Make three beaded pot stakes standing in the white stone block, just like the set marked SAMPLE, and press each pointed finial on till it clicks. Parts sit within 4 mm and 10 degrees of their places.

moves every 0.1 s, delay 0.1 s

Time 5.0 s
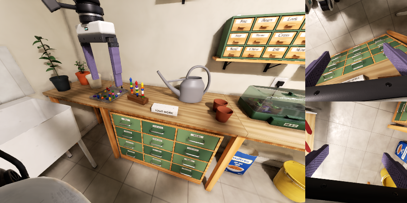C530 R626535242500600500522500598128e612501176 L457533342500600500416500554128e408486289 E533530

L500500502501500500500
L498501507504499501500
L497503514508499503500
L495503522513499504500
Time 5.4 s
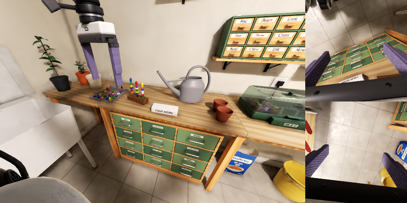C530 R626535242500600500522500598128e612501176 L457534343499600503416498554128e408486289 E533530

L494501530517499505500
L493497536521500506500
L494492541525502507500
L497485543528505507500
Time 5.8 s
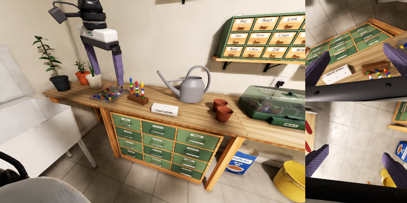C530 R626535242500600500522500598128e612501176 L454534356492596527416479550128e408485286 E533530

L502477544530507507500
L508470542532511508500
L517463537533515508500
L526458529532518508500e494499488
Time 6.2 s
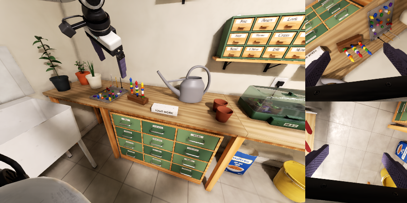C530 R626535242500600500522500598128e612501176 L455525375487573567426448542128e406484282 E533530

L531454519531521507500e491500485
L528458509529522504500e483506482
L520475503522521497500e477512482
L515494497514519492500e476515484
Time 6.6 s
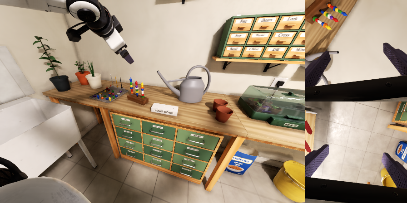C530 R626535242500600500522500598128e612501176 L467506384506535594443424532128e402484276 E533530

L515510492507518490500e478515487
L516523488501517489500e482514490
L515531485496515489500e486512492
L514533483493513490500e489511494
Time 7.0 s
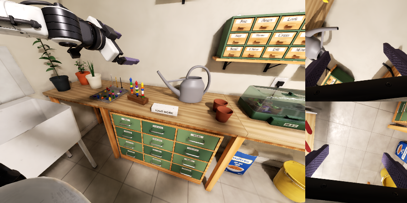C530 R626535242500600500522500598128e612501176 L474509381535519592442428538128e393490270 E533530

L513530483493511492500e492508495
L511524484493509494500e494506496
L508518487494507495500e496504497
L505511491497504497500e498501497
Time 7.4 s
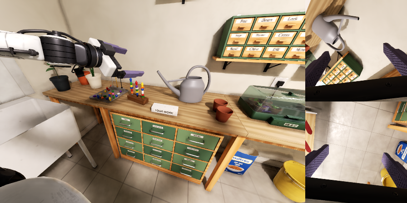C530 R626535242500600500522500598128e612501176 L479522374553522582441440555128e389495268 E533530

L502505496e500499499
L500502499499500500500e501499499
Le501499499
hold
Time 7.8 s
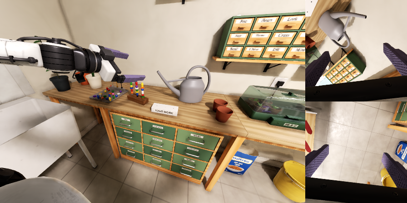C530 R626535242500600500522500598128e612501176 L481525371557523579442444559128e388496268 E533530

hold
L500499500500501500500
L501497500501501500500
L501494500502502499500
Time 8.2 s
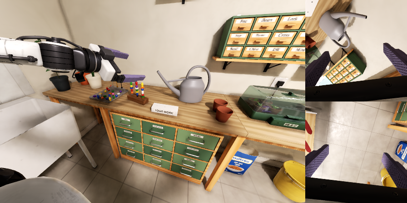C530 R626535242500600500522500598128e612501176 L481525371557524579442444559128e388495268 E533530

L501492499503504497500
L501489498505506496500
L502487497506507496500
L504485495507508495500
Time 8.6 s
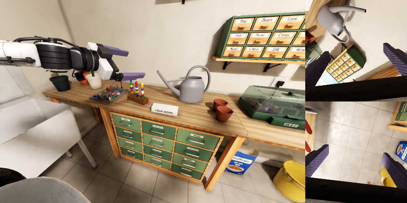C530 R626535242500600500522500598128e612501176 L481521371562518576443443559128e385500268 E533530

L507484493508510495500
L508484491509512496500
L510485487511513496500
L514486483512515496500
